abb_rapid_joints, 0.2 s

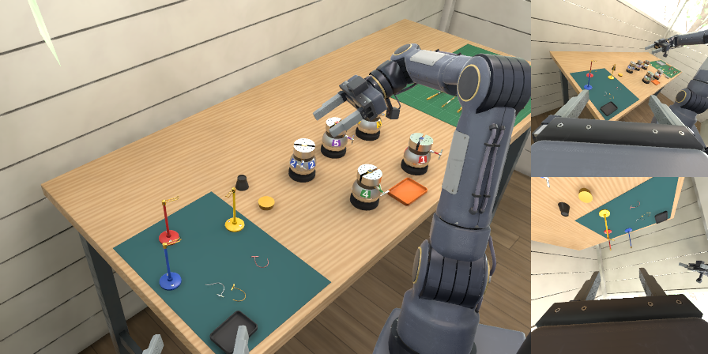R joints 92 3 23 89 51 92 70, 331 -486 280, 71 53 -47, -56 82 7, 70. L joints 12 11 5 105 56 74 80, 432 102 284, 12 -95 -28, -95 -19 23, 110. Torso joints 481. Camera 274 451 880, 16 -76 -63, -98 -22 2
T_ROB_R: MoveAbsJ [91.7,2.6,22.7,89.1,50.8,92.3,70.4], vmax, fine, tool0;
T_ROB_R: g_MoveTo 70.0;
T_ROB_L: MoveAbsJ [12.1,11.2,4.6,104.6,56.3,74.0,80.0], vmax, fine, tool0;
T_ROB_L: g_MoveTo 110.0;
Set_torso [480.6];

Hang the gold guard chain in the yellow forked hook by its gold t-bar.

T_ROB_R: MoveAbsJ [88.5,1.1,24.7,93.0,47.6,88.6,63.2], vmax, fine, tool0;
T_ROB_R: g_MoveTo 31.4;
